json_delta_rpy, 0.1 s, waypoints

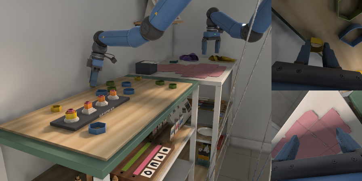R 591 -276 152, 0 0 -100, 0 100 0, 94. L 624 471 49, 5 26 -97, -98 18 0, 32. Base. Camera -490 789 335, 86 -43 -28, -45 -89 -2

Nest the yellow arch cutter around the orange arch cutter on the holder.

{"right": {"position": {"x": -0.7, "y": -0.2, "z": -0.3}}, "left": {"position": {"x": -17.8, "y": 9.1, "z": 30.0}, "rotation": {"roll": 0.0, "pitch": 0.0, "yaw": -7.0}, "grip": 0.29}, "base": {"forward": 0.0, "left": -0.2, "turn_left": 0.0}}
